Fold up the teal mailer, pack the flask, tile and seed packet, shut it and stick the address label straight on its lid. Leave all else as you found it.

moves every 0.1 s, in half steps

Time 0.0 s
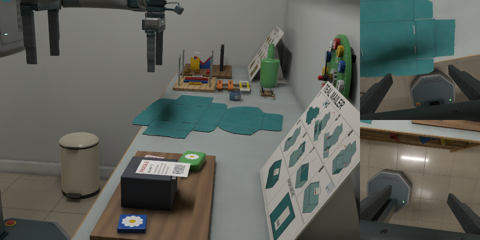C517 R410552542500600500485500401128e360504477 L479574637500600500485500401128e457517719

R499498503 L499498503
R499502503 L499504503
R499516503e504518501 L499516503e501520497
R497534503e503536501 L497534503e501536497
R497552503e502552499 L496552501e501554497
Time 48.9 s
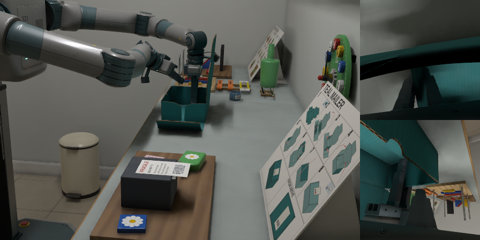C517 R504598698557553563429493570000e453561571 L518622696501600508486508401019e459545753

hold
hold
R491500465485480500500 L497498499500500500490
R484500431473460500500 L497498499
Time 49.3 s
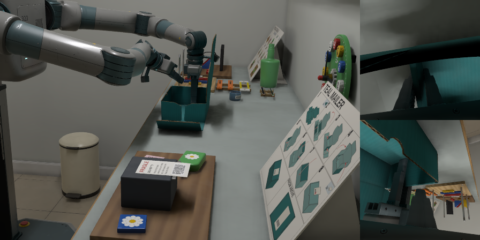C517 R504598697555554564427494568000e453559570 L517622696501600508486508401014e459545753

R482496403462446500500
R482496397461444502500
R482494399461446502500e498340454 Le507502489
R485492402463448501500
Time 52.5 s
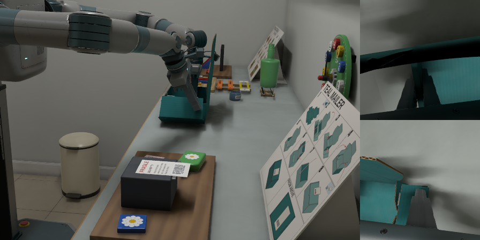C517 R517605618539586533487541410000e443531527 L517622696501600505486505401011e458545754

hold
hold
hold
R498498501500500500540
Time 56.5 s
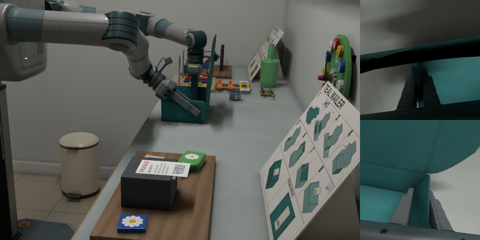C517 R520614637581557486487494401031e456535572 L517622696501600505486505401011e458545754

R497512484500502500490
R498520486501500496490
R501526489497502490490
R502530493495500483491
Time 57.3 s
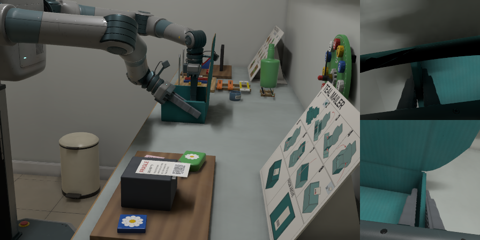C517 R521616635584553486486495401014e456538572 L517622697501600505486505401011e458545754

hold
hold
hold
R501528497494498481510 L501500497506500498508
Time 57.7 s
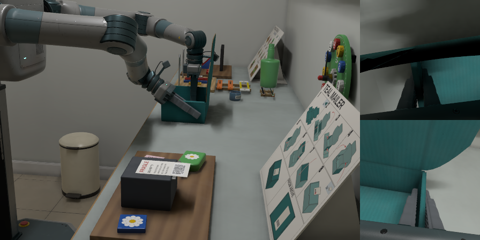C517 R520616635583554486486496401013e456538571 L517622697501600505486505401012e458545754

R501528497494498481506
hold
hold
R502526493493502477500
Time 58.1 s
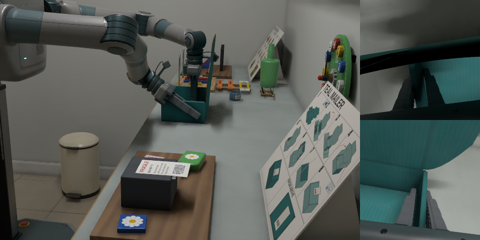C517 R520617636583554488488496401019e456537571 L517622696501600507486507401020e459545753

R502528493493502473500
R502530493493502471500
R502532493
hold
hold
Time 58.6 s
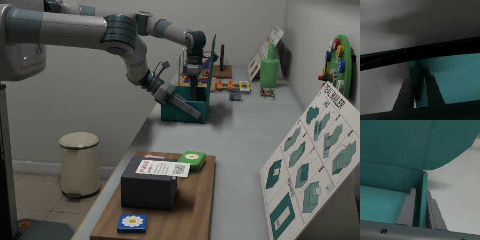C517 R521616636584553488488496401019e456538571 L517622696501600507486507401020e459545753

R499528492493504483488
R499520492494504494500
R499514492495504497500
R499508492496504499500
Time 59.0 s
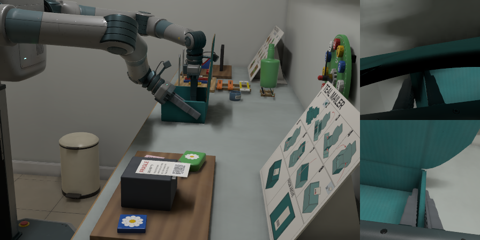C517 R520617635582556488488496401011e456537570 L517623697502600507486507401020e459545754

R500506494495504497496
hold
hold
hold
hold
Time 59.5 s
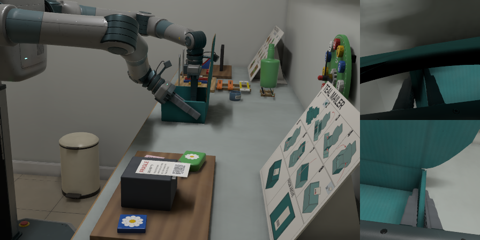C517 R520617635581557488488497401010e456537570 L517622697501600507486507401020e459545754

R500512494492502494497
R500518494491502492497
R500526494492502488497
R500532494491502484500
R500534494
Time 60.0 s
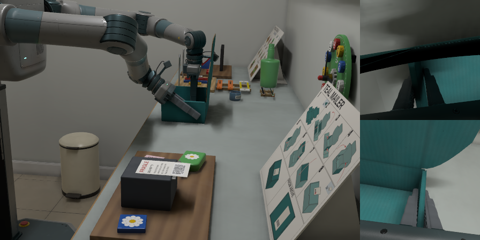C517 R520617635582557488488497401010e456537570 L517622696501600507486507401020e459545753

hold
L502500499
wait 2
R500532494491502484509
hold
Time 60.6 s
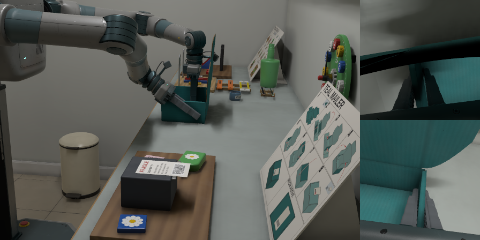C517 R520617635582556489488497401011e456538570 L517622697502600507486507401020e459545753

hold
hold
R502530493
R502534493493504477500
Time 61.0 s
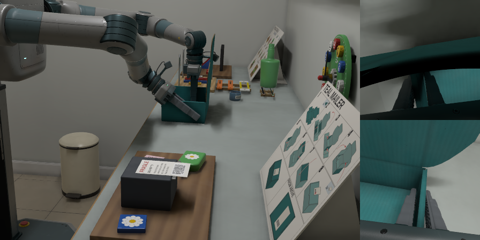C517 R520618635581558488488496401019e456537570 L517622697501600507486507401020e459545753

R502536493492504475500
hold
hold
hold
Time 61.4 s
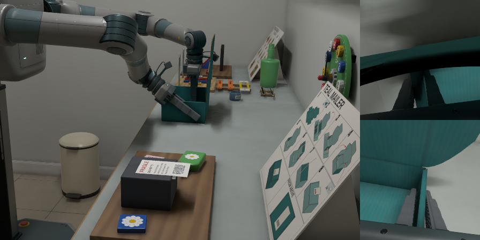C517 R520618636581558488489496401019e456537570 L517622697501600507486507401020e459545753

hold
R502514493496504487540 L504494501498500501520
R500490494501506497540 L507482502494500502500
R490456495506506511540 L501452502490500501500
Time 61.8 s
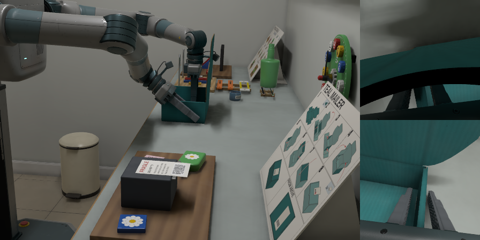C517 R519619636578561489488497401051e456537569 L518622697501600506486506401040e459545754

R478418497510506524539 L490418501488498502500
R454392502512502544500 L475390500490500501500
R439386500514506558500 L466380507494496502500
R431394474515526554500 L473390527494474506500
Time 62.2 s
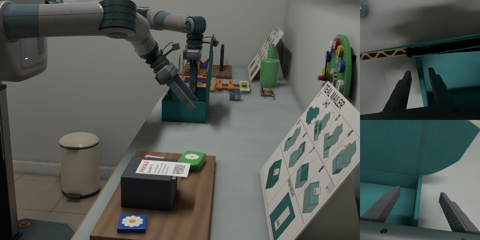C517 R514604635562578490485499401090e455523564 L515606697500600500487500401040e456538759

R428410439515550541500 L482408556491446511500
R421440397514566529500e481456441 L489438583488418516500
R416468369512572524500e476472417 L490460600486400521500
R426488347513574521500 L490476608484392522500
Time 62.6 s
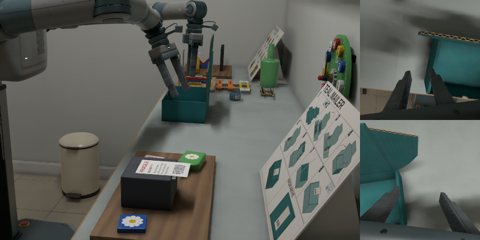C517 R502593621540590481455502411090e451513554 L513593710494600492528494404040e450534767

R446496337516574518500 L491482610482388523500e447500559
R478500333519572515500 L494484613484388522500e445498558
R501502334521570512500 L496482613484388522500e444498554
R518500335520568510500 L497474610484390522500e446498549
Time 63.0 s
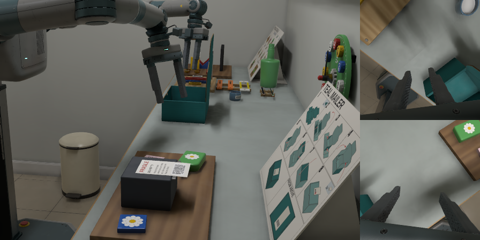C517 R496593594522595478422504438090e444514533 L512591729491597477582494443040e440534777

R525500336521566508500 L499468601485398519500e450498541
R530500337521564506500 L497474570490430514500e466498526
R530500337521564506500 L496484535e486500509
R532500337521564506500 L497494509499488503500e501500502
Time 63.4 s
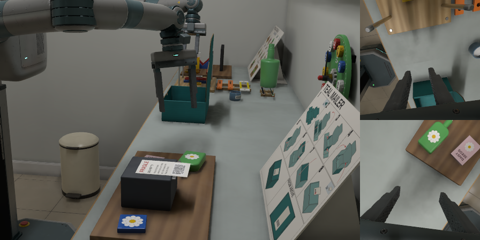C517 R501592570512598483405506468090e435518516 L512587742495594466599499484040e432533783

R532500338521564506500
R532500343520564504500
R530506350518562505500 L497498499
R525528368516554503500
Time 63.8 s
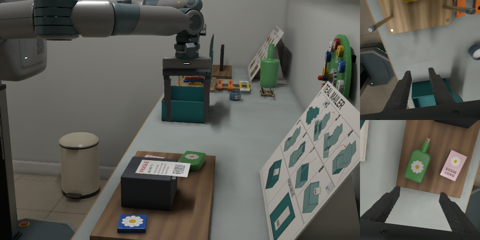C517 R507593540502600494401503511090e428522507 L512586743495594466599500487040e432533783

R520554391511544503500
R514584431507528502500
R506594467
R501574489
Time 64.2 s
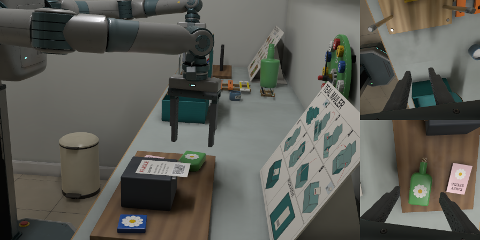C517 R510605525499600500405499531090e428530506 L512586743495594466599500487040e432533783

hold
hold
hold
hold
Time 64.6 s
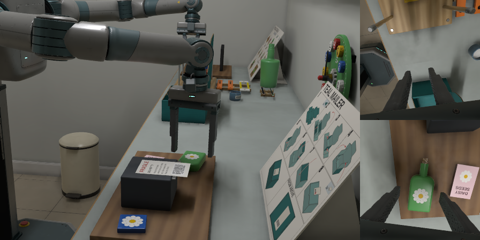C517 R510610525500600500405500531090e428532506 L512586743495594466599500487040e432533783

hold
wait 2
R498498501 L495496497
hold
R498500501
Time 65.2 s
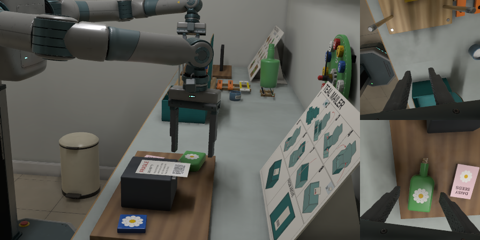C517 R511610525500600500405500531090e428532506 L512586743495594466599500487040e432533784

hold
hold
R496520506500500500486
R495538512500498500500
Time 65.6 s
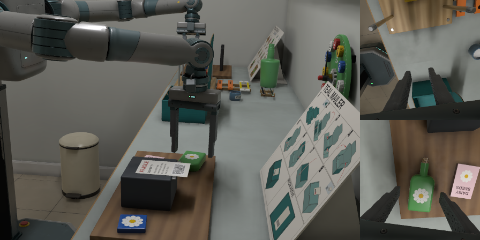C517 R511611526500600500405500531082e428533506 L512586742495594466599500487040e432533784

R495550512
R496546508
R496530501
R496514499
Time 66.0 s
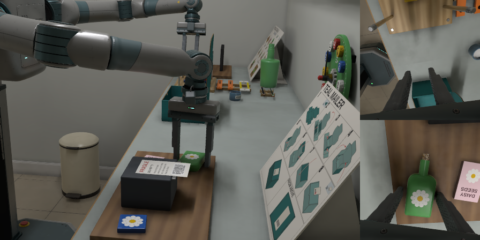C517 R510618527499600500405500530076e428537507 L512586742495594466599500487040e432533784

hold
hold
hold
R497498499502500499479
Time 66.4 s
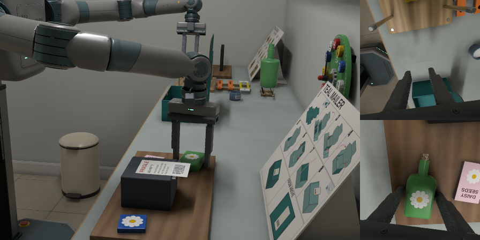C517 R510619527500600500405500530075e428537507 L512586742495594466599500487040e432533784

hold
hold
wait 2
R497490499
R497478499
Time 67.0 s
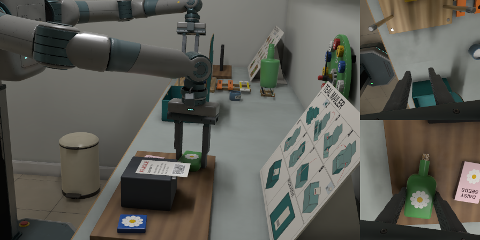C517 R510619527500600501405500530060e428537507 L512586742495594466599500487040e432533784

R500448500
R498416501
R498384501e501438504
R496372499e502432506
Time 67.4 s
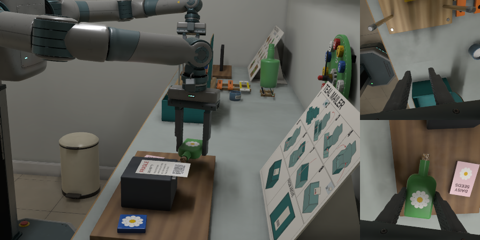C517 R510607527500600501405500530060e427531506 L512586742495594466599500487040e432533784

R497402499e502450508
Re504480507
R497484499
hold
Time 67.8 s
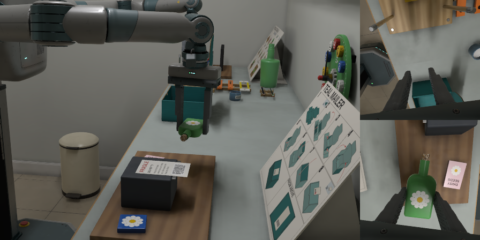C517 R510595527500600501405500530060e427525506 L512586743496594466599500487040e432533784

hold
hold
R485494553499468498500
R475492605499434498500
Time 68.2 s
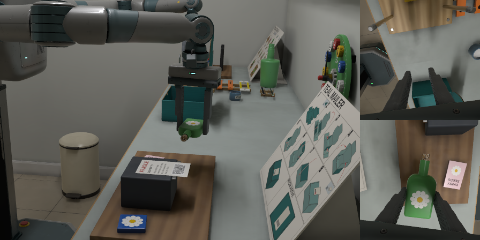C517 R510595529500600501404500527060e427525506 L512586742495594466599500487040e432533784

R465492648499408498500
R463492661500402500500
R464492663501400502500e541494550
R463492661501400502500e543492556 L497498499
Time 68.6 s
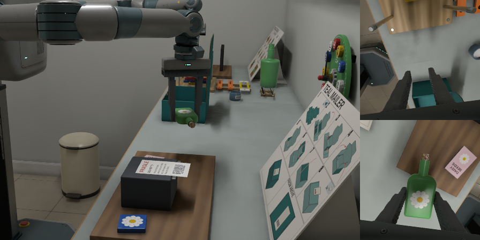C517 R504594555501600500404500472060e431524510 L512586743495594466599500487040e432533784

R463492661501400502500e548494564
R461492661500402500500e550496570
R461492661500402500500e553500580
R463492661502402499500e553500586
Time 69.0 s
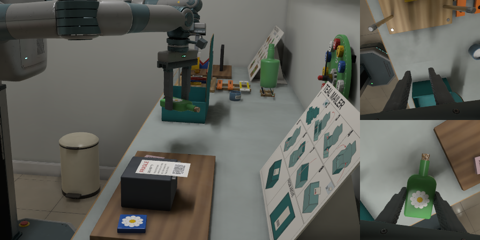C517 R499593583501600499436500423060e439522522 L512586743495594466599500487040e432533784

R467492660503408501500e554500598
R473494660503418501500
R489496661500442500500
R504498663500464500500
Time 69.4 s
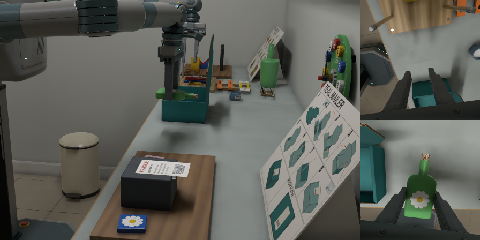C517 R495593610500600500480500402060e448522539 L512586743495594466599500487040e432533784

R516498663
R522500661
R524500660501498497500
R526500660
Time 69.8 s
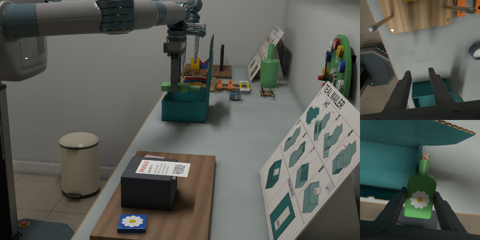C517 R498593638499600499488499401060e455523565 L512586743495594466599500487040e432533784

R526500662
R526504660
R527524645
R526542620
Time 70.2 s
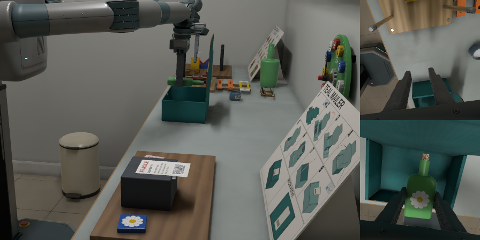C517 R503595666499600499488499401060e455525596 L512586743495594466599500487040e432533784

R519538574
R511522534
hold
R499498496
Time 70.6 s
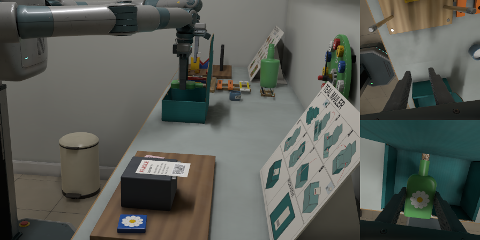C517 R506600676500600500488500401060e452529608 L512586743495594466599500487040e432533783

hold
hold
hold
hold
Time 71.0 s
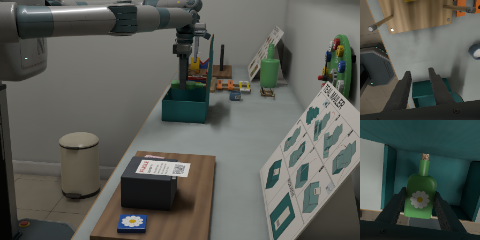C517 R506600676500600500488500401060e452529608 L512586743495594466599500487040e432533783

hold
hold
R494538496
R495580497
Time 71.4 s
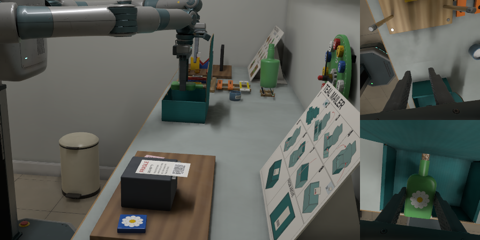C517 R506603675500600500488500401060e452530608 L512586743495594466599500487040e432533783

R495606497
R496604499
R495580497
R495556497
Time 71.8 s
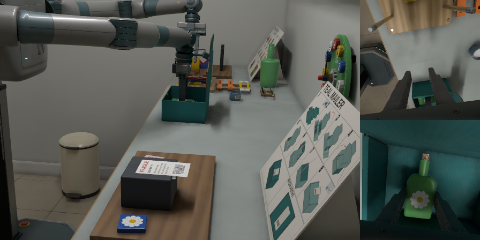C517 R505620676500600500488500401060e452541609 L512586743495594466599500487040e432533783

R497528497
hold
hold
hold
hold
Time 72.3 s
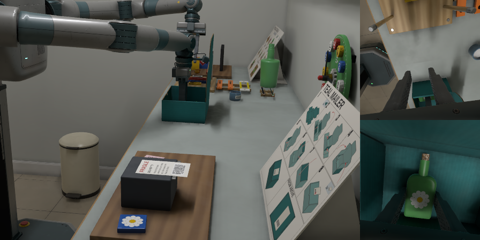C517 R505623675500600500488500401060e452543609 L512586743495594466599500487040e432533784

R496496499500500500510
R496496499500500500509
hold
R497498497
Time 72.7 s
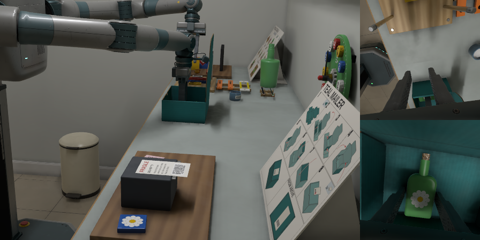C517 R505623676500600500488500401069e452543610 L512586743495594466599500487040e432533783

R497496497
R497492497
R497466497
R497426497
R497388497
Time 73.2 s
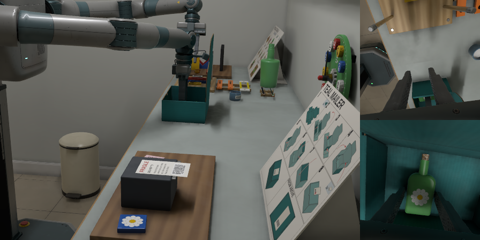C517 R506618676500600500488500401069e452540609 L512586743495594466599500487040e432533783

R495368497
R495384497
R496428499
R497468499
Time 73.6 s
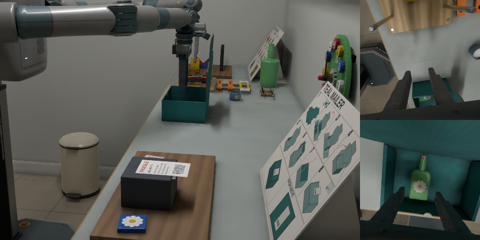C517 R505599675500600500488500401069e453529608 L512586743495594466599500487040e432533783

hold
hold
R495498497
hold
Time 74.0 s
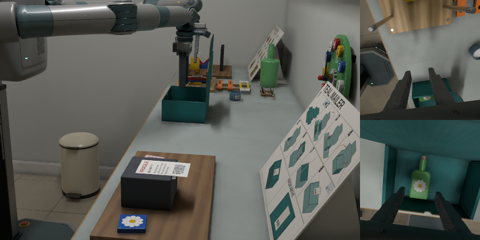C517 R506598676500600500488500401069e452528608 L512586743495594466599500487040e432533783

hold
R488494449502508499517
R481490401501518497500
R475486357501526497500
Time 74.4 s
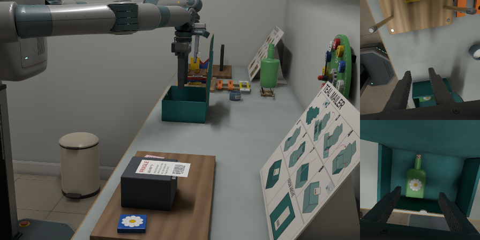C517 R504598669501600500484500401086e454527599 L512586743495594466599500487040e432533783

R468484340500530500500
R467484336500530500500e499476332
R467484336498530501500e489480342
R467484336498530501500e480484347
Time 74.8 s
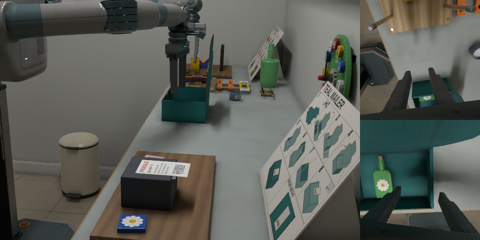C517 R500595643502600500467501405086e455523569 L512586742495594466599500487040e432533783

R467484336498530501500e468486347
R468486334500530500500
R470488333500530500500
R472490333498532501500
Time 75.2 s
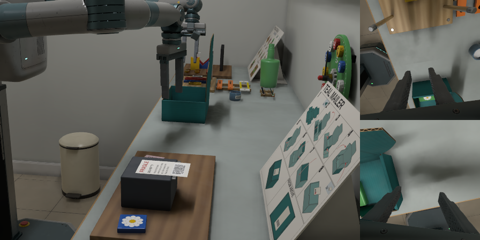C517 R495593615503600500451501413086e449521542 L512586742495594466599500487040e432533784

R474492334498532501500
R479496335498530501500
R481498334498530501500e434498391
R482498333498530501500
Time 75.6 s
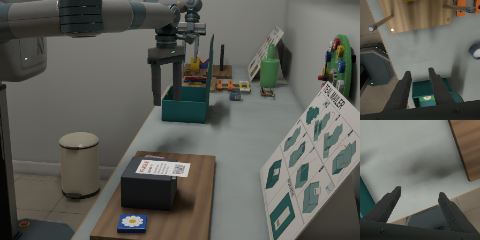C517 R491593587503600498436501423086e438521520 L512586743495594466599500487040e432533784

R483498335498530501500
R481498336498530501500
R481500336497530499500
R483500335497530499500
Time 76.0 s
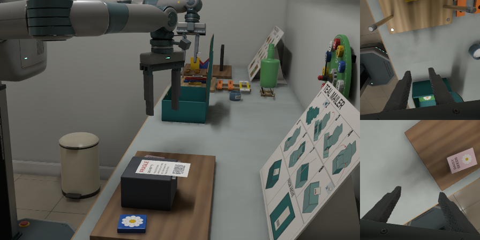C517 R489593559503600497424500435086e424521503 L512586742495594466599500487040e432533784

R483500335496530499500e427504435
R482500333496530501500e427500442
R481498336497530499500
R481498336497530499500
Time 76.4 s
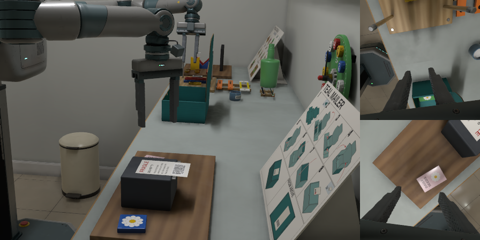C517 R486593531502600496413500450086e410522492 L512586742495594466599500487040e432533784

R481500336497530499500
R483500335497530499500
R483500335497530499500
R481500336497530499500
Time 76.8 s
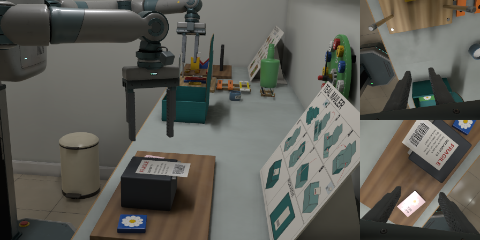C517 R484593503502600495406500466086e400524485 L512586742495594466599500487040e432533783

R481498336496530499500e472500486
R481498336496530499500
R484498337496530499500
R483502342497528499500
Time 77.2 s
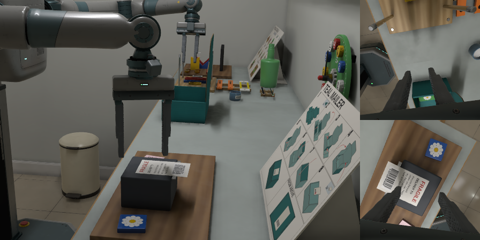C517 R481593478501600493402500481086e395525482 L512586742495594466599500487040e432533783

R484512345497528499500
R486536372497522499500
R491566406496516499500
R496590447496510499500
